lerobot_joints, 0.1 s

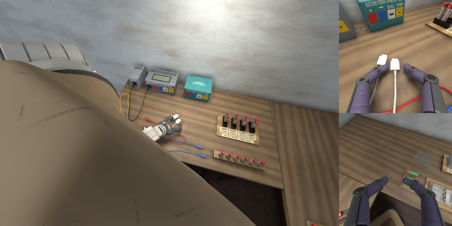R joints 27 46 -61 118 54 -96 132, 425 -378 1018, 52 -37 -77, -58 -82 0, 31, tips 0 -24 146, 0 24 146. L joints -25 20 -34 97 36 -18 109, 314 278 839, 80 7 -59, 9 -100 0, 32, tips 0 25 146, 0 -23 146. Torso joints 658. Base. Head 49 59. Camera 58 50 1512, 34 39 -86, 75 -66 0
{"right_j1.pos": 27.0, "right_j2.pos": 46.1, "right_j3.pos": -61.3, "right_j4.pos": 118.4, "right_j5.pos": 53.8, "right_j6.pos": -96.4, "right_j7.pos": 131.5, "right_grip.pos": 25, "right_thumb_x.pos": 0.0, "right_thumb_y.pos": -24.0, "right_thumb_z.pos": 146.1, "right_index_x.pos": 0.0, "right_index_y.pos": 23.8, "right_index_z.pos": 146.4, "left_j1.pos": -24.7, "left_j2.pos": 20.4, "left_j3.pos": -34.4, "left_j4.pos": 97.4, "left_j5.pos": 35.5, "left_j6.pos": -18.4, "left_j7.pos": 108.8, "left_grip.pos": 25, "left_thumb_x.pos": 0.0, "left_thumb_y.pos": 25.4, "left_thumb_z.pos": 146.1, "left_index_x.pos": 0.0, "left_index_y.pos": -23.3, "left_index_z.pos": 146.3, "t1.pos": 658.0, "forward.pos": 0.0, "left.pos": 0.0, "turn_left.pos": 0.0, "pan.pos": 48.5, "tilt.pos": 58.9}

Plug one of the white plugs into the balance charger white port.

{"right_j1.pos": 27.0, "right_j2.pos": 46.2, "right_j3.pos": -61.4, "right_j4.pos": 118.5, "right_j5.pos": 53.7, "right_j6.pos": -96.4, "right_j7.pos": 131.6, "right_grip.pos": 25, "right_thumb_x.pos": 0.0, "right_thumb_y.pos": -23.4, "right_thumb_z.pos": 145.6, "right_index_x.pos": 0.0, "right_index_y.pos": 24.1, "right_index_z.pos": 146.5, "left_j1.pos": -23.8, "left_j2.pos": 19.9, "left_j3.pos": -34.3, "left_j4.pos": 95.3, "left_j5.pos": 34.7, "left_j6.pos": -17.7, "left_j7.pos": 109.6, "left_grip.pos": 26, "left_thumb_x.pos": 0.0, "left_thumb_y.pos": 24.8, "left_thumb_z.pos": 146.2, "left_index_x.pos": 0.0, "left_index_y.pos": -24.8, "left_index_z.pos": 146.8, "t1.pos": 658.1, "forward.pos": 0.0, "left.pos": 0.0, "turn_left.pos": 0.0, "pan.pos": 48.4, "tilt.pos": 58.9}
